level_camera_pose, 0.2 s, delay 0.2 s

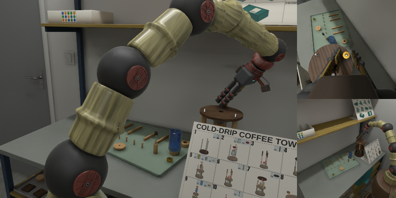R 334 279 959, -36 80 47, 79 -1 62, 37. Base. Camera 1397, 1 28 96, 100 -2 0
R583570490464580547579499562037 B500500500

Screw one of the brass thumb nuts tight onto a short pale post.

R583570489478580556593500538024
